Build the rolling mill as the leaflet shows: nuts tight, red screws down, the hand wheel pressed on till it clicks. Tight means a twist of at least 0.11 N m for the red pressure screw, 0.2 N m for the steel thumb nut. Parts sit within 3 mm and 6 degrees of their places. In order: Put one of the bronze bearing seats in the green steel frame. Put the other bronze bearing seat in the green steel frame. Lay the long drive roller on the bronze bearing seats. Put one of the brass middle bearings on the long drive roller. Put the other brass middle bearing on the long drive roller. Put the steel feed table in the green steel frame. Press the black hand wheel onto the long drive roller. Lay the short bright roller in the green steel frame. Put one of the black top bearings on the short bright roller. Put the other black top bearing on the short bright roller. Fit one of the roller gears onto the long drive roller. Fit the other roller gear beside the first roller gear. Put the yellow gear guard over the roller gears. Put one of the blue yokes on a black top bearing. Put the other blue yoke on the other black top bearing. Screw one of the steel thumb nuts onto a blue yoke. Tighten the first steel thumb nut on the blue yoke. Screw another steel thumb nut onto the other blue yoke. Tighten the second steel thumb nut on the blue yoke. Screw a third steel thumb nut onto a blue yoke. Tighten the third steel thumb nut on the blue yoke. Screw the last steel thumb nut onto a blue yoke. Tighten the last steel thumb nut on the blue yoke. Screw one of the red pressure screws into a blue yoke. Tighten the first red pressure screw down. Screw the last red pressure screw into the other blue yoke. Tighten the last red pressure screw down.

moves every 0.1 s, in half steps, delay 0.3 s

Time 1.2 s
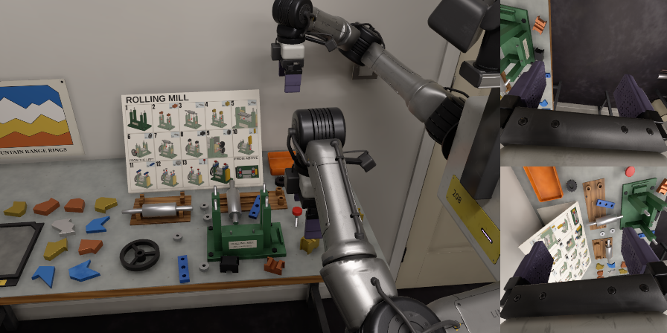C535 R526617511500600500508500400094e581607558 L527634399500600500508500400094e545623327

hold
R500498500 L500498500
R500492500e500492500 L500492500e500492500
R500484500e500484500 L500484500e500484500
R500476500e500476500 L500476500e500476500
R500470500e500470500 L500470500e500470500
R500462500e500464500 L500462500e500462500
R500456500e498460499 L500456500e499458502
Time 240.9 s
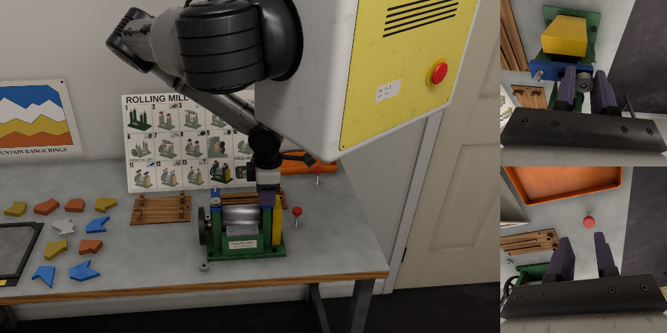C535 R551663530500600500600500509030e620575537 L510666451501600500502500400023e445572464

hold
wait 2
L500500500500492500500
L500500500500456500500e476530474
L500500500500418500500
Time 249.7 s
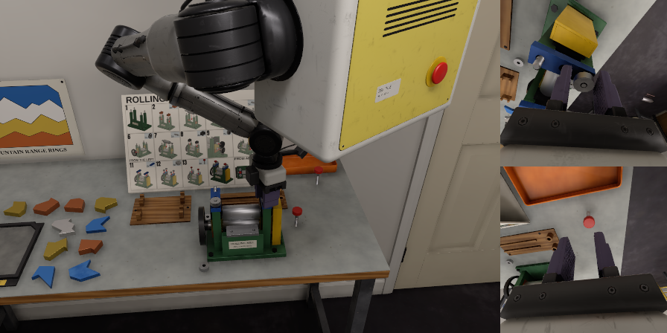C535 R551663530500600500600500509030e620575537 L510666451501600500539500408032e438580456

L500500500500398500500
L500500500500398500500
L500500500500398500500
L500502500500398500500
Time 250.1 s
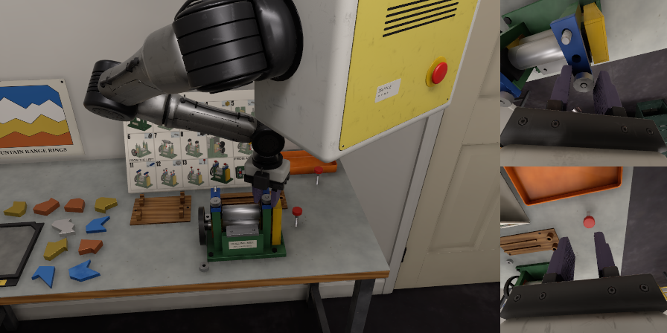C535 R551663530500600500600500509030e620575537 L510666451500600500596500472032e433593444

L500502500500398500500
L500500500500398500500
L500500500500398500500
L500500500500398500500
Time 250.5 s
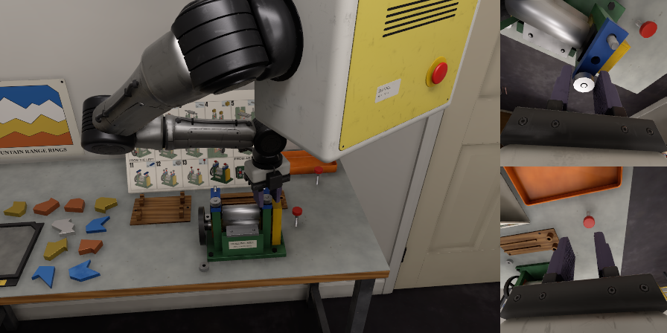C535 R551663530500600500600500509030e620575537 L510666451500600500588500548032e432605431

L502502501500398500500
L502502501500398500500
L500500500500398500500
L500500500500398500500
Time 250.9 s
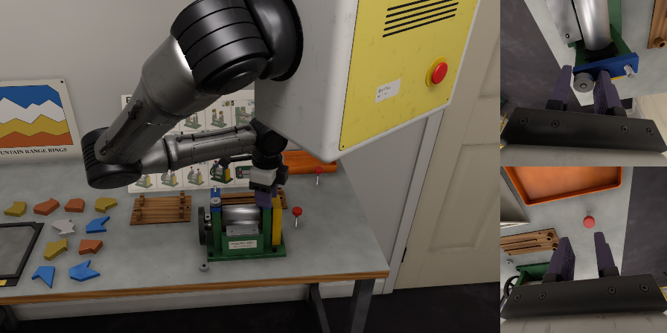C535 R551663530500600500600500509030e620575537 L510666451500600500537500593032e435615418

L501500498500398500500
L501500498500398500500
L500500500500398500500
L502500501500400500500
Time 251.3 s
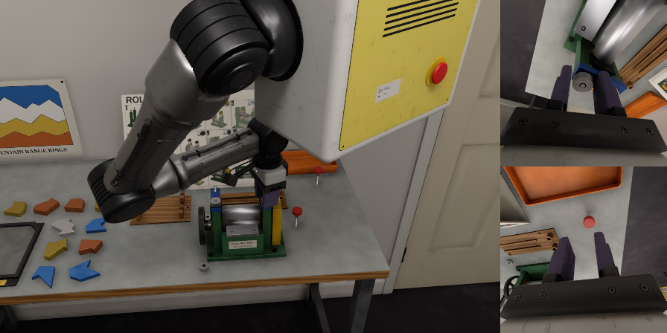C535 R551663530500600500600500509030e620575537 L510666451500600500452500588032e441625406

L500500500500398500500
L500502500500422500500
L500502500500464500500
hold
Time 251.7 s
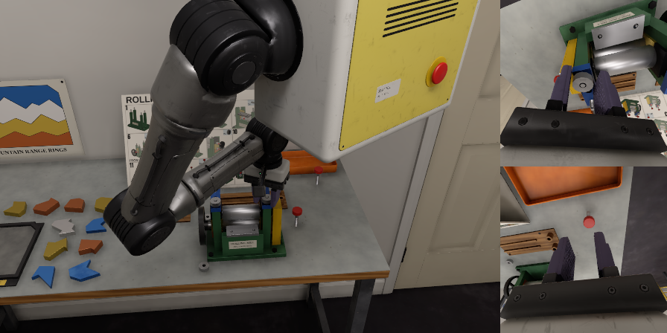C535 R551663530500600500600500509030e620575537 L510666451501600500404501528032e452633395

hold
hold
hold
L500500500500500500468
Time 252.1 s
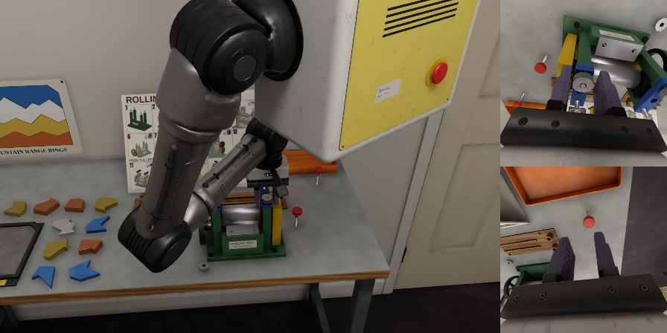C535 R551663530500600500600500509030e620575537 L510666451501600500400501492032e458635389

hold
hold
hold
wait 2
L500500500500506500500
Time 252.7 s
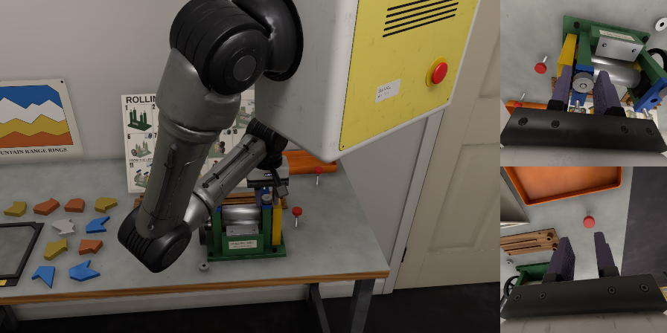C535 R551663530500600500600500509030e620575537 L510666451501600500400501493031e458635390

L500500500500542500500
L500500500502578501500
L500500500502594501500e445470551
L500500500500598500500
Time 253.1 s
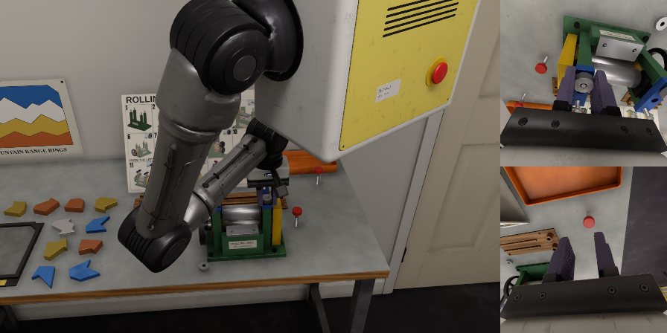C535 R551663530500600500600500509030e620575537 L510666451501600500400501494023e457635390

L500500500500596500500
L500500500502596501500
L500500500502598501500
L500500500502598501500
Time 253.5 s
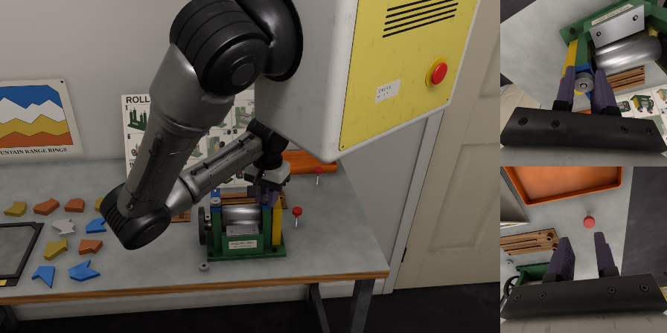C535 R551664530500600500600500509030e620575537 L510666451501600500413501549023e447629400

L500500500502596501500
L500498500502596501500
L500498500502596501500
L500498500502596501500
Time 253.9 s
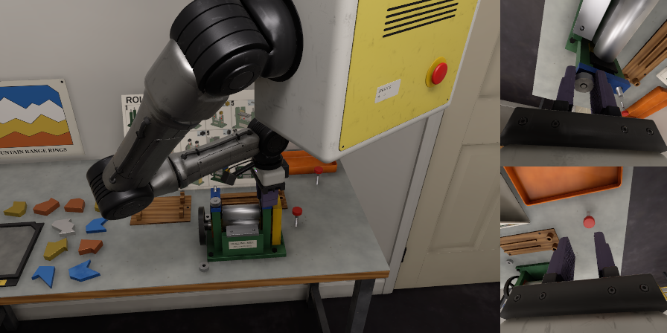C535 R551663530500600500600500509030e620575537 L510667451501600500478500598023e439622410

L500500500502598501500
L500500500500598500500
L500498500500596500500
L500498500502596501500
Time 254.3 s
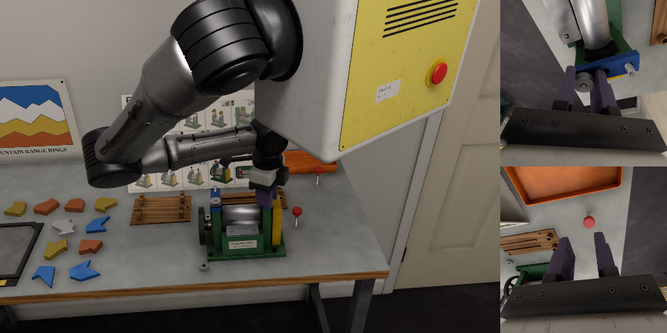C535 R551663530500600500600500509030e620575537 L510667451501600500550500587023e434613422

L500498500502598501500
L500500500500592500500
L499500502500558500500
hold
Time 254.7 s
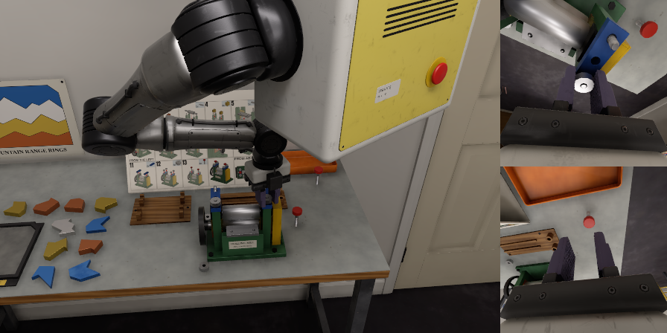C535 R551664530500600500600500509030e620575537 L510667451500600500595500531023e432603434

L500498500500504500500
hold
L500498500500502500514
L500498500500500500506
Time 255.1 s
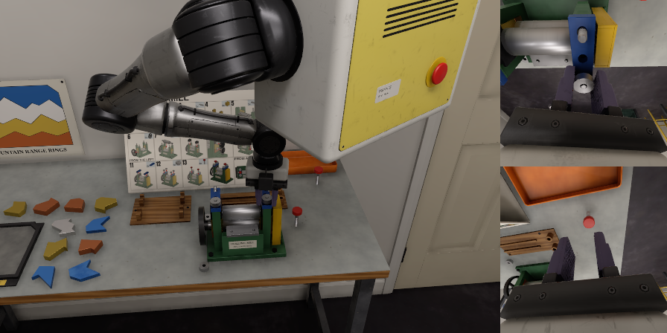C535 R551663530500600500600500509030e620575537 L510667451500600500599500488025e432596441

hold
hold
hold
hold
hold
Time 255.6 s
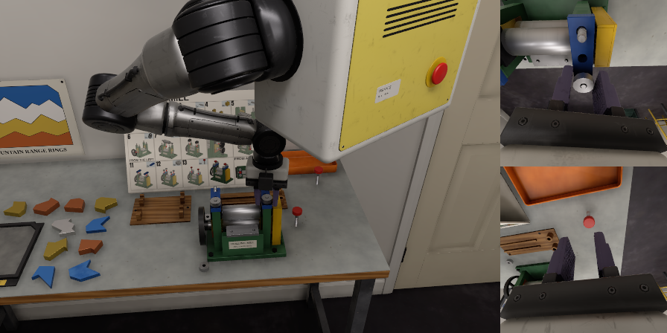C535 R551663530500600500600500509030e620575537 L510666451500600500599500487031e433596441

hold
R488504493500498500503 L500486500
R473508482500494500500 L497468498500498500500
R451514469500492500500 L482452494500488500500
R434520459500488500500 L466448487500474500500
R416524449500484500500 L440470476500454500500
R409528442500484500500e400540504 L421498468498436499500
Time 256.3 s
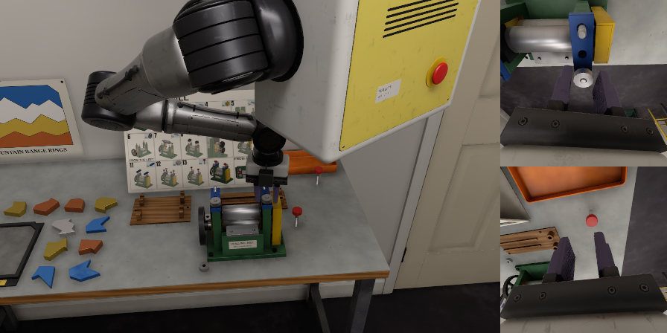C535 R548664529500600500599500511030e617576538 L510663451500600500599500488031e432594441

R404528438500484500500 L413512463498428499500
R405528440500482500500 L412512465500426500500
R407528441500482500500 L412510465500426500500
R405528440500482500500 L412510465499428502500
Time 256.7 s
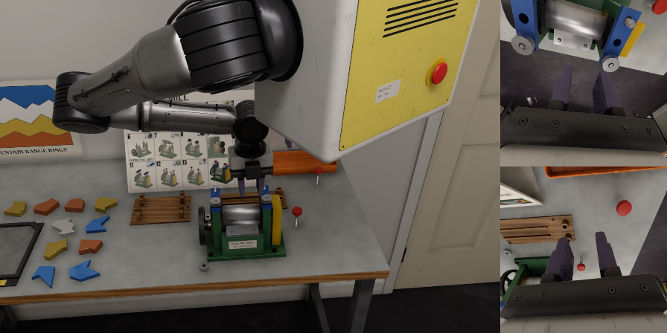C535 R531670518500600500598500521033e599585539 L498656446501600500598499521031e420591429

R403528439499482502500 L410510464499428502500
R405528440499484502500 L411510467500428500500
R405528440500484500500 L411512467500428500500
R405528440500482500500 L412512465500428500500
